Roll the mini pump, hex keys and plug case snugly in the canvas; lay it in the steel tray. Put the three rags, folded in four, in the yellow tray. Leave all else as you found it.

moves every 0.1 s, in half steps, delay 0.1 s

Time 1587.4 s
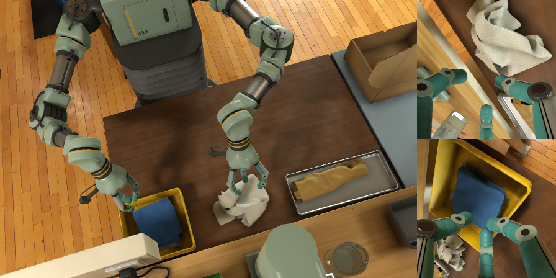C565 R420757318528591469482537591016t500471646i508505647m491505647e355731379 L509754328514586452476550583049t500520647i534481647m466480647e533707420

hold
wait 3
L512516498
L527534494
L542550491
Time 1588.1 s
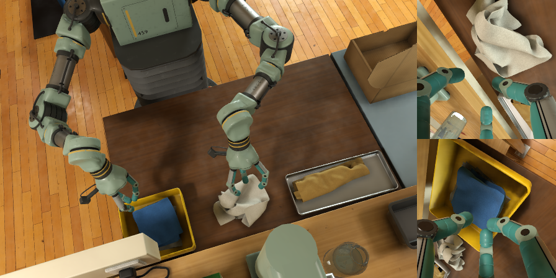C565 R420756318528591469482537591016t500471646i508505647m491505647e355731379 L509754328514586451476550583050t500517647i536480647m465479647e533708420

L548556490
L550558490
L546556490
L536548490
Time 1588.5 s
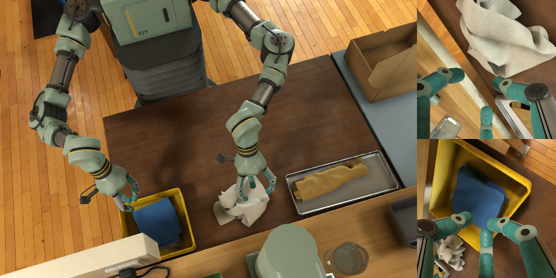C565 R420757318528591469482537591016t500471646i508505647m491505647e355731379 L515763326514587452476550583050t500517647i536480647m465479647e534713420

L524538492
L513530492
L508526491
L508524491
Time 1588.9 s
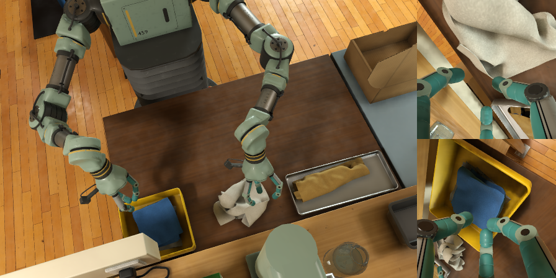C565 R420757318528591469482537591016t500471646i508505647m491505647e355731379 L520770324514586452476550583050t500517647i536480647m465479647e534718420

L506524491
L508524491
L508524491
L506520489
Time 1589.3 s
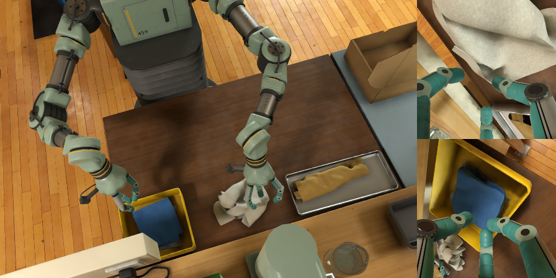C565 R420756318528591469482537591016t500471646i508505647m491505647e355731379 L521774322514586452476550583050t500517647i536480647m465479647e532720419

L506516489
L504512487
L505510485
L505510485
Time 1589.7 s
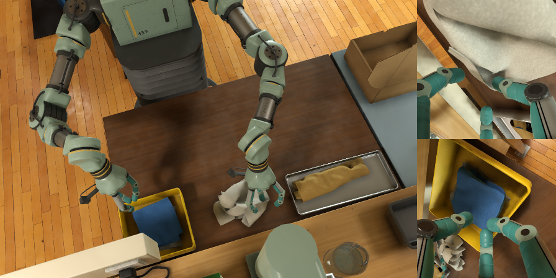C565 R420757318528591469482537591016t500471646i508505647m491505647e355731379 L522778320514586452476550583050t500517647i536480647m465479647e529722418

L505510485
hold
L503502496
hold
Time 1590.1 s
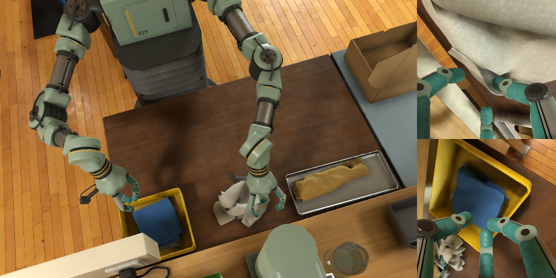C565 R420757318528591469482537591016t500471646i508505647m491505647e355731379 L523780317514586452476550583050t500517647i536480647m465479647e525724416

R499496504
hold
hold
hold
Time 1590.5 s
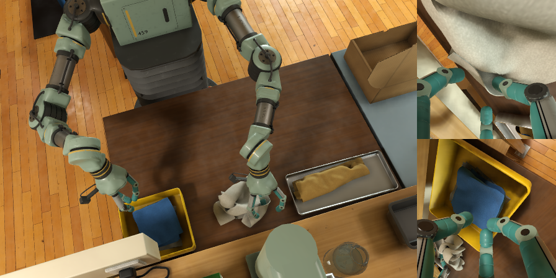C565 R420756318528591469482537591016t500471646i508505647m491505647e355731379 L523780317514586452476550583050t500517647i536480647m465479647e525724416

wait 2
L500496500
L501498496
L499498492
L499498492
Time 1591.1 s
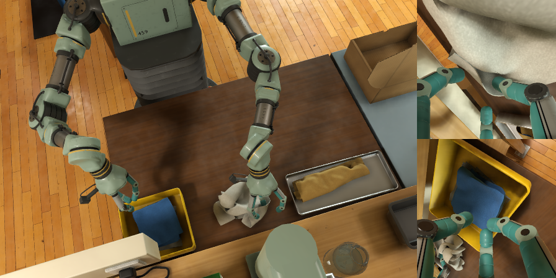C565 R420756318528591469482537591016t500471646i508505647m491505647e355731379 L523780316514586452476550583050t500517647i536480647m465479647e524724415

L497498491
L499498492
L495498491
L491496490
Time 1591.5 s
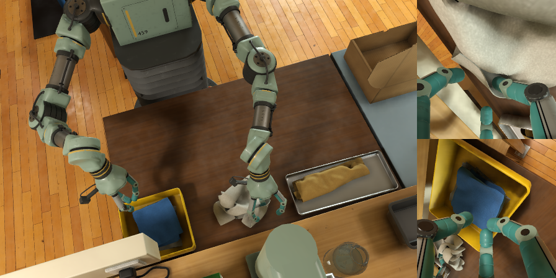C565 R420756318528591469482537591016t500471646i508505647m491505647e355731379 L523780314514586452476550583050t500517647i536480647m465479647e521724414

L488496490
L488494490
L488494490
L487494492
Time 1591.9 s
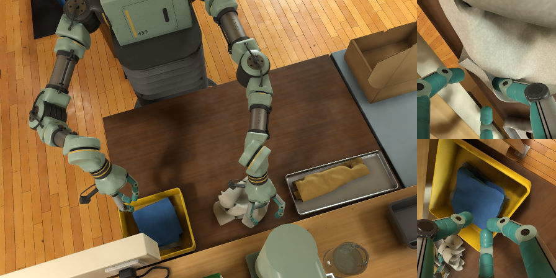C565 R420756318528591469482537591016t500471646i508505647m491505647e355731379 L522780311514586452476550583050t500517647i536480647m465479647e516724411

L487494494
L485494495
L486492498
L484492497
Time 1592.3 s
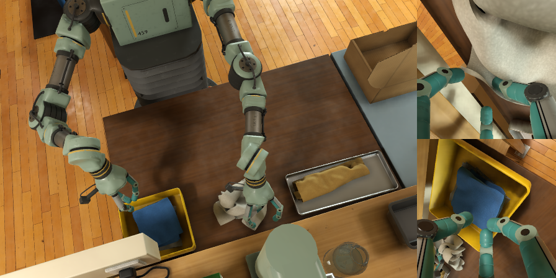C565 R420756318528591469482537591016t500471646i508505647m491505647e355731379 L520780309514586452476550583050t500517647i536480647m465479647e510723409

L486492500
L484494501e412488479
Le428490484
hold
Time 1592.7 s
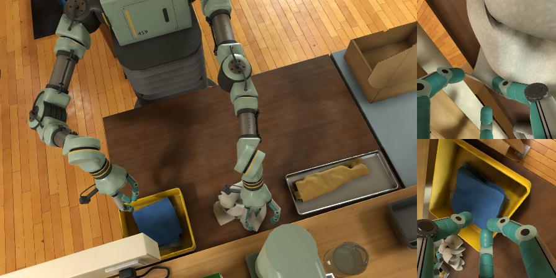C565 R420757318528591469482537591016t500471646i508505647m491505647e355731379 L518779307513586451476550583050t500517647i536480647m465479647e501721406

hold
hold
hold
L500496512
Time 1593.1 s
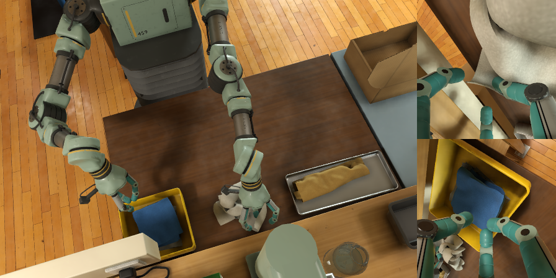C565 R420757318528591469482537591016t500471646i508505647m491505647e355731379 L517779307514586452476550583050t500517647i536480647m465479647e494720405

hold
hold
hold
hold
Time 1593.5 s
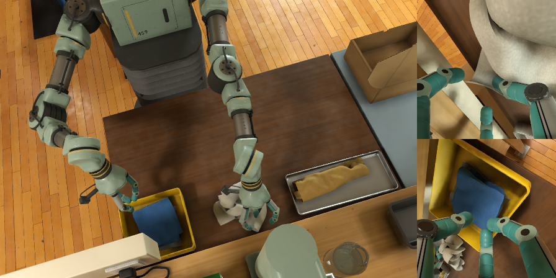C565 R420756318528591469482537591016t500471646i508505647m491505647e355731379 L517779307514586452476550583050t500517647i536480647m465479647e494720405

hold
L498502512e525514506
L498508514e543520507
L497514516e555524511
L497516518e549522510
L497516518e537518508
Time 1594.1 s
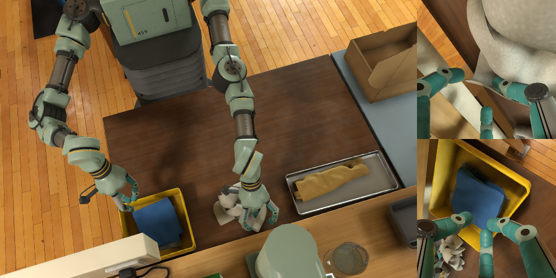C565 R420756318529591469482537591016t500471646i508505647m491505647e355731379 L517780307514586452476550583050t500517647i536480647m465479647e499722406

L497512518
L497508518
L497504518
L496502522
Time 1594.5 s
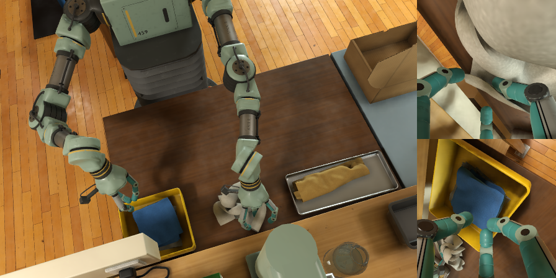C565 R420757318529591469482537591016t500471646i508505647m491505647e355731379 L516783308514586452476550583050t500517647i536480647m465479647e506724408

L495500530
L494498536
L493498539
L491498539
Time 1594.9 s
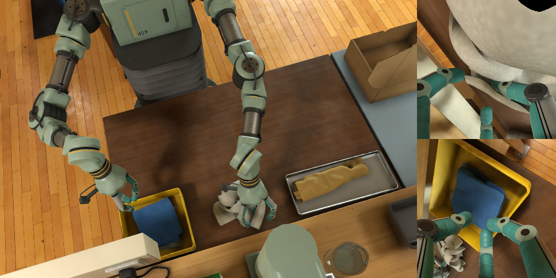C565 R420756318529591469482537591016t500471646i508505647m491505647e355731379 L516784311514586451476551583050t500517646i536480647m465479647e514725411

L491498539
L491496539
L492498537
L492496537
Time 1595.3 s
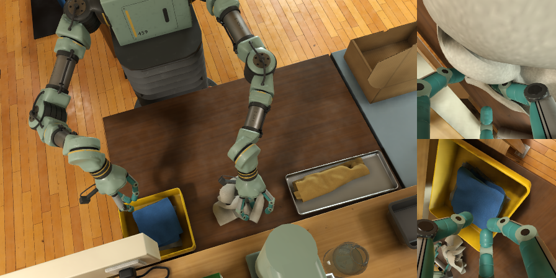C565 R420756318528591469482537591016t500471646i508505647m491505647e355731379 L515784317514586451476551583049t500516646i536480647m465479647e522725414

L492498537
L492498537
L492498535
L495498528
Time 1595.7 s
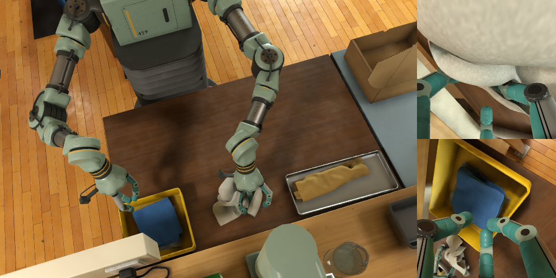C565 R420756318528591469482537591016t500471646i508505647m491505647e355731379 L513784322514586451476551583049t500516646i536480647m465479647e528725418

hold
hold
hold
hold
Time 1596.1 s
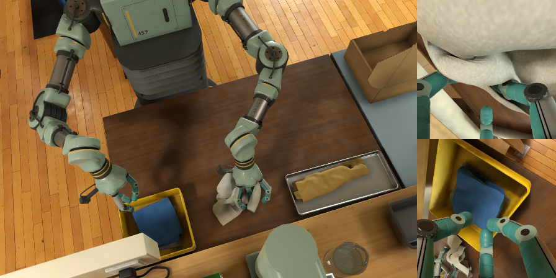C565 R420756318528591469482537591016t500471646i508505647m491505647e355731379 L513784325514586451476550583049t500516646i536480647m465479647e531724419

R509492508502506500500 L495496515
R516486515506512501500 L493496527
R525482520510516502500 L491496539
R527480523512518502500 L493496543
R529482523512520502500 L492498545
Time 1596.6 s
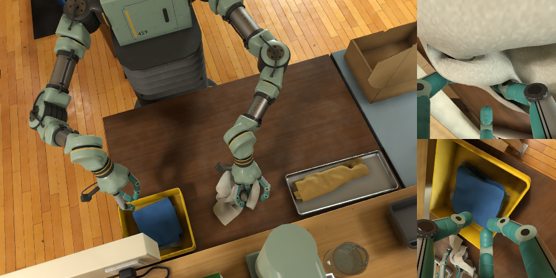C565 R421755319527591470486535593016t500471646i508505647m491505647e356730378 L512784328514586451476550583049t500516646i536480647m465479647e533724421

R529480523512520502500 L492498545
R527482523512520502500 L490498545
R529480523512520502500 L490498545
R527480523512520502500 L490498545
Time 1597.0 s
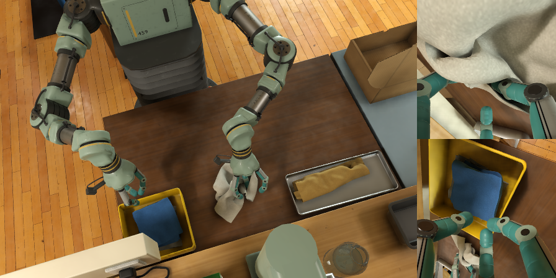C565 R426753322523594473495529596016t500471646i508505647m491505647e360725377 L511784334514586451476551583049t500516646i536480647m465479647e538724424

R529480523512518502500 L492498545
R527480523514518502500 L492498545
R529482523514518502500 L490498545
R532488526514522502500 L490498545
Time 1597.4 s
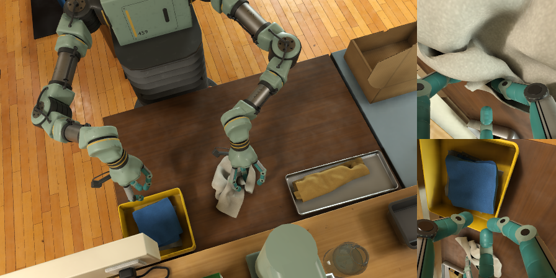C565 R430750325519595477505522597016t500471646i508505647m491505647e364720375 L510784341514586451476551583049t500516646i536480647m465479647e542724427

R536494528514522502500 L490498545
R540498529514524500500 L490498545
R542500529514524500500 L490496545
R544502530514524500500 L490496545
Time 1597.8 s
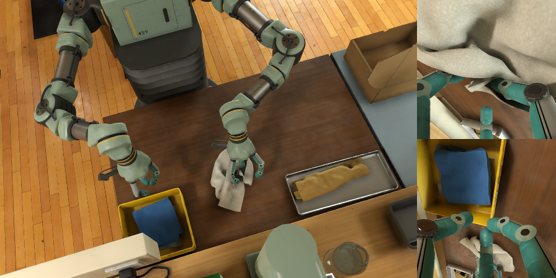C565 R435750329516597482516515598016t500471646i508505647m491505647e369716375 L508784347514586451476551583049t500516646i536480647m465479647e545723430

R542502529514526500500 L490496545
R541502531514526500500 L491498543e511492510
R539502531514526500500 L491498543e512494512
R541502531514524500500 L490498545
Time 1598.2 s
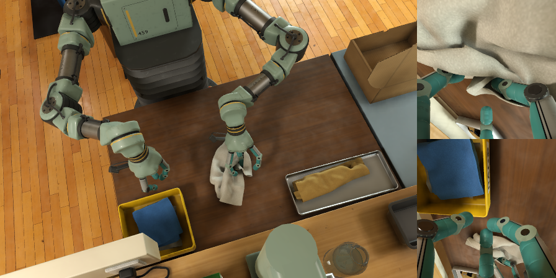C565 R442750333514598488529508595016t500471646i508505647m491505647e375713374 L507784354514586451476551583050t500516646i536480647m465479647e548723433

R541502531514524500500 L490498545
R541502531516524501500 L490498545
R538502529514524500500 L491498543
R529500521510518502500 L493498531
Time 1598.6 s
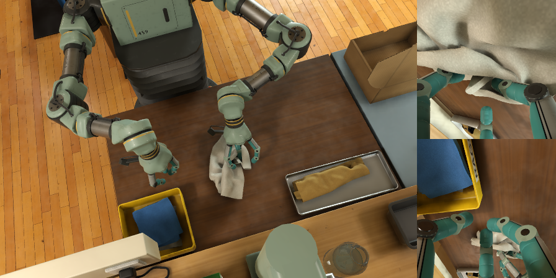C565 R448751338512599494541501591016t500471646i508505647m491505647e381711374 L506784361514586451476551583050t500516646i536480647m465479647e550722436

R516500513506510501500 L495498519
R505498507
hold
hold
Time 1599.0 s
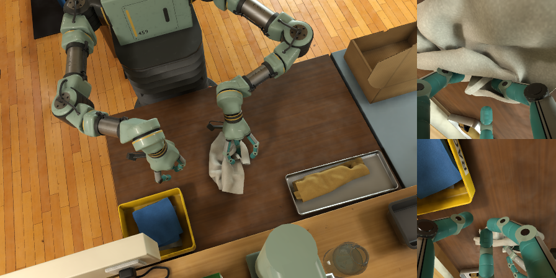C565 R452752340511599497548497588016t500471646i508505647m491505647e385710375 L505784364514586451476551583049t500516646i536480647m465479647e551722437

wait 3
R496498501 L496498501
hold
hold
L498498502
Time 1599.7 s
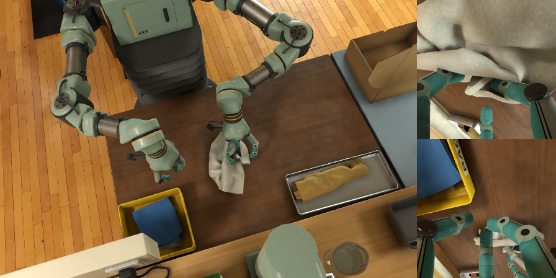C565 R452752340511599498548497588016t500471646i508505647m491505647e385710375 L505784364514586452476550583049t500516646i536480647m465479647e551722437

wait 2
L500496498
L503494494
L506492491
L506490491
L508490491
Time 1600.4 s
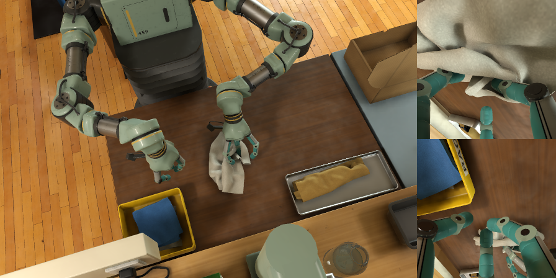C565 R452752340511599498548497588016t500471646i508505647m491505647e385710375 L505784364514586452476550583050t500517646i536480647m465479647e551722437

L508490491
L510492491
L513494492
L515496492
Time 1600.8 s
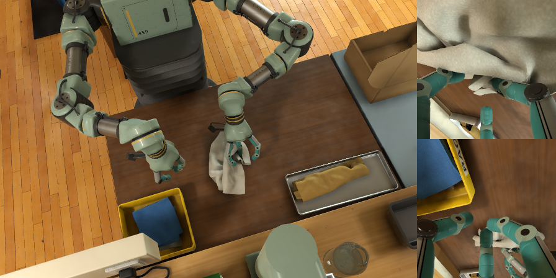C565 R452752340511599498548497588016t500471646i508505647m491505647e385710375 L507783362514586452476550583050t500517647i536480647m465479647e551721437

L517496493
L517498495
L517496495
L519498495504500501500
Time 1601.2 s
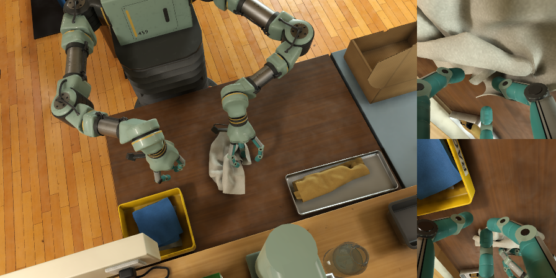C565 R452752340511599498548497588016t500471646i508505647m491505647e385710375 L510782361514586452476550583050t500517647i536480647m465479647e552721438

L519496495508500501500
L521496497510500504500
L521496497512500504500
L520498499512500504500
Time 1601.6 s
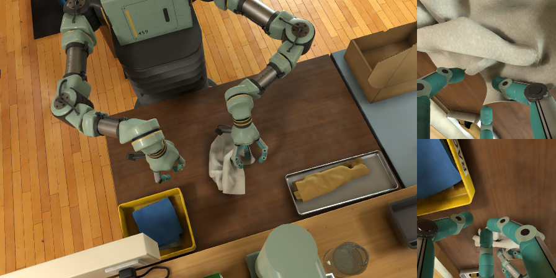C565 R452752340511599498548497588016t500471646i508505647m491505647e385710375 L513783360513588454476548585050t500517647i536480647m465479647e552721438

L521498497512500504500
L520498499512500502500
L522498500512500502500
L522498500510500502500
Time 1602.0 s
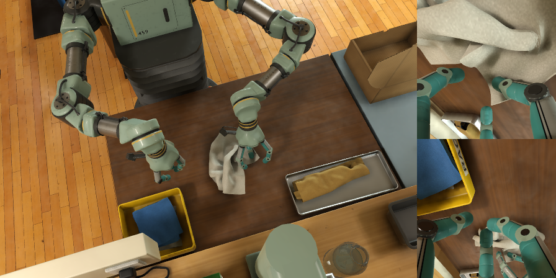C565 R452752340511599498548497588016t500471646i508505647m491505647e385710375 L516783359511591460475542587050t500517647i536480647m465479647e553720438

L520498501
L522498502
L520498503
L522498504
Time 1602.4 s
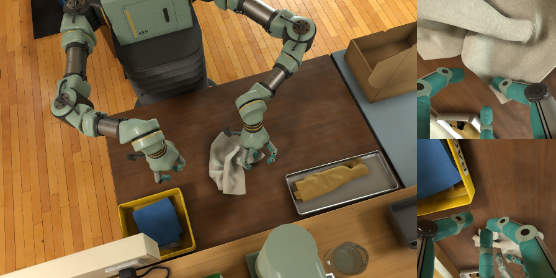C565 R452752340511599498548497588016t500471646i508505647m491505647e385710375 L520783359510593464475538589050t500517647i536480647m465479647e553719439

L520498503
L514498502
hold
hold
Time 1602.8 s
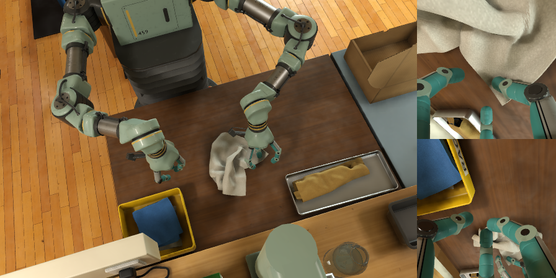C565 R452752340511599498548497588016t500471646i508505647m491505647e385710375 L523783359510593464475538589050t500517647i536480647m465479647e554720440

hold
hold
L498486502t500505500i496502500m504502500
L496476501i489506500m511506500
L495468503
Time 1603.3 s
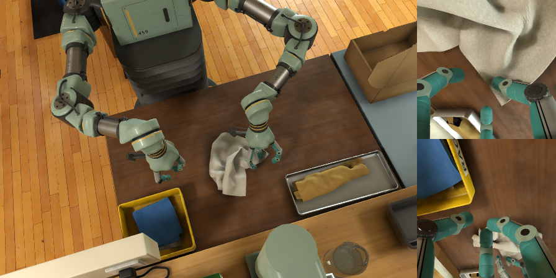C565 R452752340511599498548497588016t500471646i508505647m491505647e385710375 L523783359510593464475538589050t500518647i535480647m465480647e554719441

L493466503i489506500m511506500
L493464503t500497499i497501499m502502499
L493464503500502500500t500489497i491505496m509506496
L493472503504514499500t500501500i495503500m504503500
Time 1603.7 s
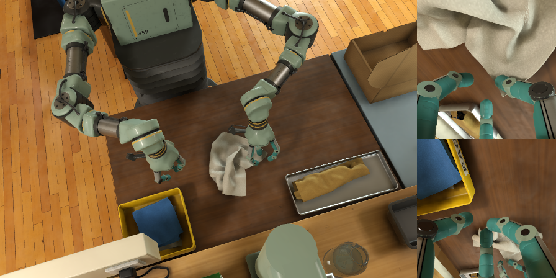C565 R452752340511599498548497588016t500471646i508505647m491505647e385710375 L523779359510593464475538589035t500521646i524486647m476486647e554717441

L495478503509528497500t500498499i493504498m507504498
L495484503511540494500t500507502i501499502m499499502
L495488503513544494500i500500501m500500501
L493490505515548494500
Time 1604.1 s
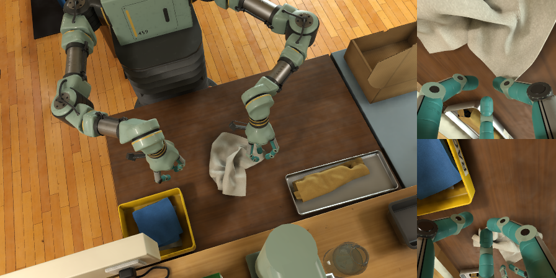C565 R452752340511599498548497588016t500471646i508505647m491505647e385710375 L522775360508594466485535592024t500518645i518490645m482490645e554715440

L495490503515548494500t500501500
L495490503515548494500
L493490503513548494500
L493490505513548494500
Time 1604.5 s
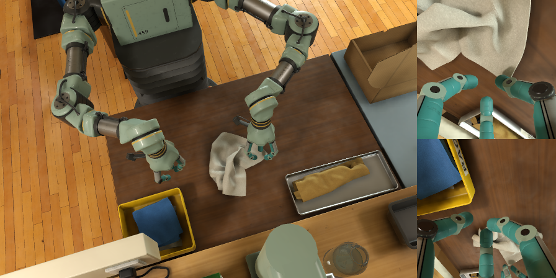C565 R452752340511599498548497588016t500471646i508505647m491505647e385710375 L522774360503596472510528596028t500522647i519489646m481489646e554715439

L495490505515548494500
L495490505515548494500
L493488503515548494500
L493488503513548494500
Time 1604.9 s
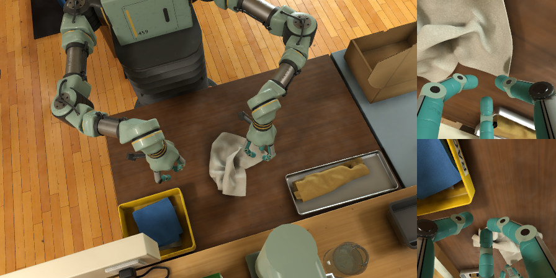C565 R452752340511599498548497588016t500471646i508505647m491505647e385710375 L521773361499598479535520592028t500522646i519489646m481489646e552714437

L493488503513548494500
L493490505513548494500
L493490505515548494500
L493490505515548494500
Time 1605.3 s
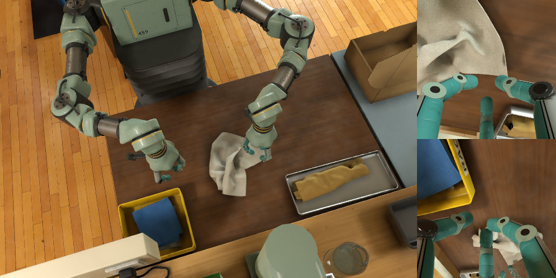C565 R452752340511599498548497588016t500471646i508505647m491505647e385710375 L520772361498599487558512581028t500522646i519489646m481489646e550714435

L495490503515548494500
L493490503515548494500
L493490503513546494500
L493492503509534495500
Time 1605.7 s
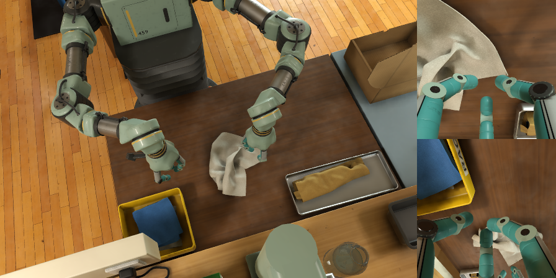C565 R452752340511599498548497588016t500471646i508505647m491505647e385710374 L520771362498600495577504564028t500522646i519489646m481489646e546713431

hold
L497496504502508498500
hold
hold
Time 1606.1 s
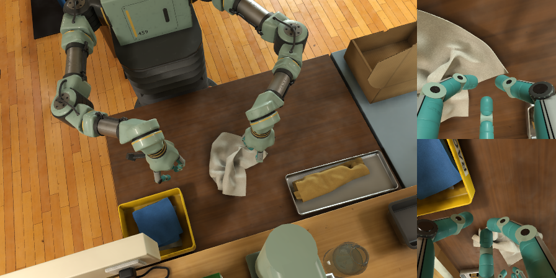C565 R452752340511599498548497588016t500471646i508505647m491505647e385710374 L519770362499600500586501552028t500522646i519489646m481489646e544713429

hold
Lt500513501i494504501m506503501
Lt500515501
Lt500515501i494504501m506503501
Lt500515500i493504500m506504500
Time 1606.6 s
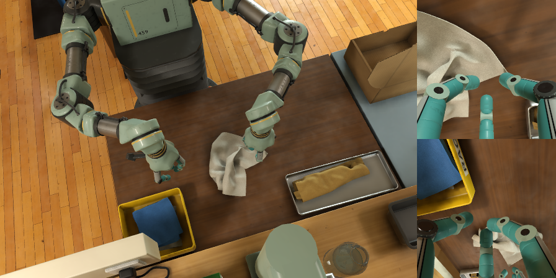C565 R452752340511599498548497588016t500471646i508505647m491505647e385710374 L519770362500600500586500552029t500531647i515491648m484491647e544713429

Lt500515499i493504499m507504499
Lt500513499
hold
hold
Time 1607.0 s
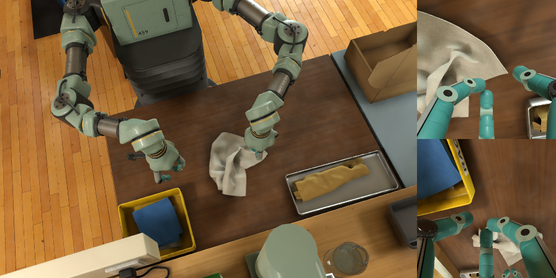C565 R452752340511599498548497588016t500471646i508505647m491505647e385710374 L519770362500600500586500552030t500549647i508495647m491495647e544713429

hold
hold
L497510504500498500500
L495526505500496500500
L495538505500494500500
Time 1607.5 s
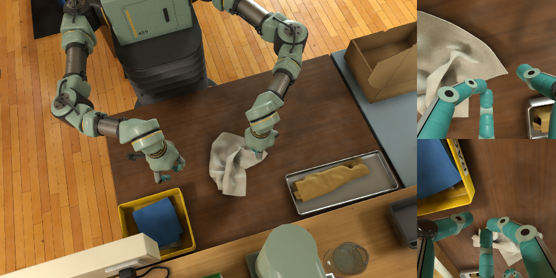C565 R452752340511599498548497588016t500471646i508505647m491505647e385710374 L519771362500600500585500552030t500552647i507496647m492495647e544713429

L495544507500494500500
L493546507500494500500
L493544507500494500500
L495536505
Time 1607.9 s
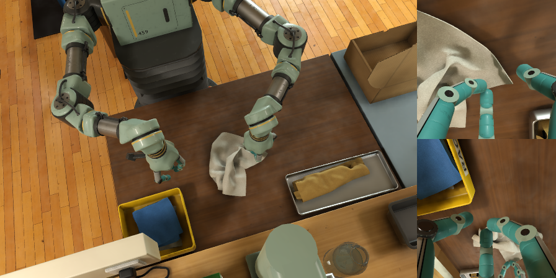C565 R452752340511599498548497588016t500471646i508505647m491505647e385710374 L519778363499600500584500555030t500552647i507496647m492496647e544717429

L495526503
L497518504
L497516504
L498514502
